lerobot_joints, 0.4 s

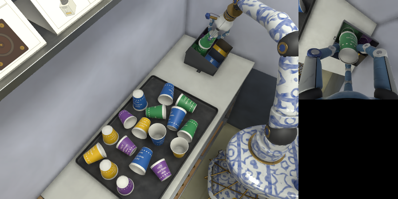R joints 81 27 19 76 6 60 50, 339 -511 247, 36 -18 -92, -45 -89 0, 49, tips 0 -33 146, 28 16 146, -29 16 146. Torso joints 461. Base. Camera 439 492 1111, 16 -54 -83, -98 -17 -7
{"j1.pos": 80.9, "j2.pos": 26.6, "j3.pos": 19.5, "j4.pos": 76.3, "j5.pos": 6.5, "j6.pos": 59.7, "j7.pos": 49.9, "grip.pos": 34, "thumb_x.pos": 0.0, "thumb_y.pos": -32.6, "thumb_z.pos": 146.1, "index_x.pos": 27.6, "index_y.pos": 15.8, "index_z.pos": 146.1, "middle_x.pos": -28.6, "middle_y.pos": 16.4, "middle_z.pos": 146.1, "t1.pos": 460.7, "forward.pos": 0.0, "left.pos": 0.0, "turn_left.pos": 0.0}

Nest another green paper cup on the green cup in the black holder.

{"j1.pos": 79.4, "j2.pos": 30.8, "j3.pos": 20.3, "j4.pos": 79.7, "j5.pos": 3.5, "j6.pos": 51.6, "j7.pos": 52.1, "grip.pos": 24, "thumb_x.pos": 0.0, "thumb_y.pos": -28.9, "thumb_z.pos": 145.1, "index_x.pos": 23.3, "index_y.pos": 13.3, "index_z.pos": 145.0, "middle_x.pos": -24.0, "middle_y.pos": 13.7, "middle_z.pos": 144.9, "t1.pos": 460.3, "forward.pos": 0.0, "left.pos": 0.0, "turn_left.pos": 0.0}
